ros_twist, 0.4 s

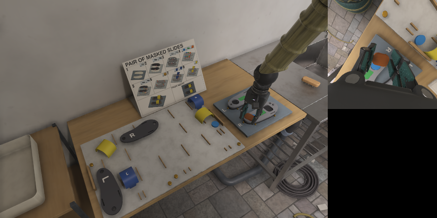R 358 -621 95, 5 6 -100, 96 -28 3, 43. Base. Camera 392 133 853, 33 -62 -71, -91 -41 -7

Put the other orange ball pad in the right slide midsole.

twist: {linear: {x: -0.129, y: -0.238, z: 0.006}, angular: {x: -0.09, y: 0.10, z: -0.75}}
gripper: {position: 0.039}
cmd_vel: {linear: {x: 0.000, y: 0.000}, angular: {z: 0.000}}
